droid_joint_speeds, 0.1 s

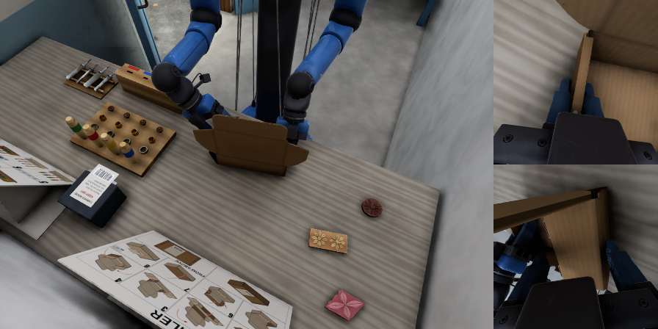R joints 4 2 101 37 -101 7, 453 -111 92, 4 60 -80, -5 -80 -60, 80. L joints -23 -9 101 -13 -60 24, 479 93 23, 57 -3 -82, -4 -100 1, 19. Torso joints 731. Base. Camera 960 52 770, -50 -9 -86, -16 99 -1

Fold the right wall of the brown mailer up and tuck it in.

[-0.28, 0.01, 0.07, -0.56, 0.01, 0.18, 0.53, 0.00, 0.00, 0.00, 0.00, 0.00, 0.00, 0.80, 0.000, 0.000, 0.000, 0.00]
